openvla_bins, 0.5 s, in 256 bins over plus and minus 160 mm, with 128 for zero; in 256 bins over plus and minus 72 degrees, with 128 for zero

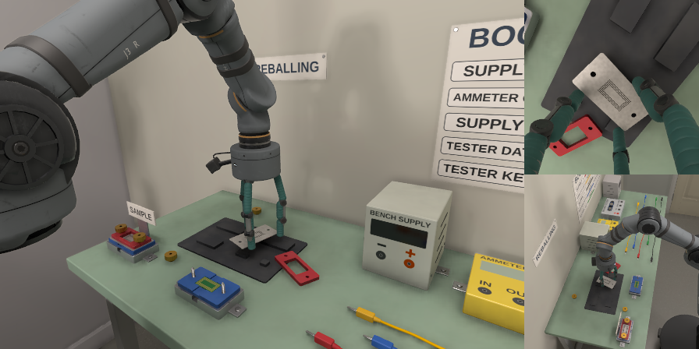R -5 129 692, 5 95 32, -61 -23 76, 74. Base. Camera 384, -4 -95 -31

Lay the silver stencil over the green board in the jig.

79 140 50 131 209 155 141 128 128 128
